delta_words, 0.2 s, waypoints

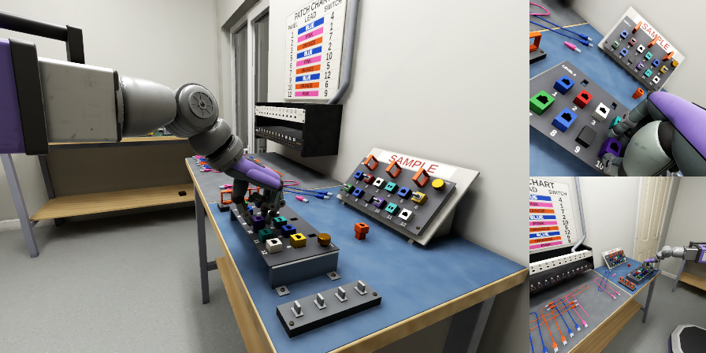R -8 215 435, 2 100 2, 93 -3 37, 16, tips 15 31 122, 24 62 123, 6 63 122, -8 28 64, -17 31 56. Base. Camera 285, 0 29 96, 100 -2 0

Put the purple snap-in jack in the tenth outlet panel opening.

R down 7 tipaway 0 close 14t501501500i500500500m500500500r500500499l501500501 B500499500
